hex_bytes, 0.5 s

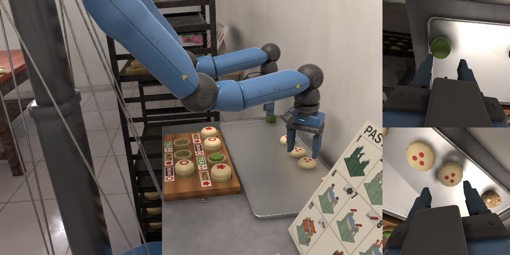R 302 484 876, -1 100 0, 78 0 -63, 65. L 271 484 1217, 0 100 0, -3 0 -100, 50. Base. Camera 544, -3 40 91, 100 7 0

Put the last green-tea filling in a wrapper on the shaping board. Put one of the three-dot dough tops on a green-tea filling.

88C8748217F880378D4EF89A75B82880080080077A800800800
